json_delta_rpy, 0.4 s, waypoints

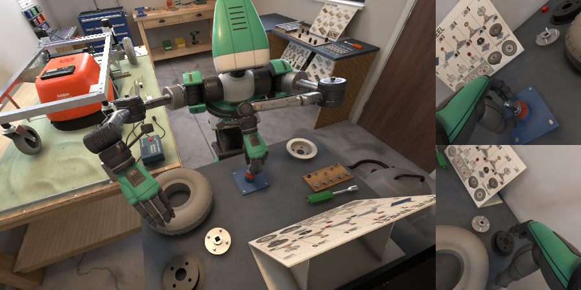R 629 -360 198, 0 0 -100, 79 61 0, 96, tips 15 -12 123, 21 106 124, 4 106 125, -13 107 122, -28 104 102. L 470 -40 82, 0 -1 -100, -99 -17 0, 36, tips 15 -21 124, 24 -72 125, 7 -72 125, -10 -40 66, -21 -39 60. Base. Camera 959 -212 690, -72 8 -69, 17 98 -7

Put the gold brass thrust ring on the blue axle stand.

{"left": {"position": {"x": -0.2, "y": 0.0, "z": 48.6}, "thumb": {"thumb_x": -0.2, "thumb_y": 0.1, "thumb_z": 0.0}, "index": {"index_x": 0.0, "index_y": -0.1, "index_z": 0.0}, "middle": {"middle_x": 0.0, "middle_y": -0.3, "middle_z": 0.0}, "ring": {"ring_x": -0.1, "ring_y": -0.1, "ring_z": 0.2}, "little": {"little_x": 0.5, "little_y": 0.0, "little_z": -0.1}}, "base": {"forward": -0.1, "left": 0.0, "turn_left": 0.0}}
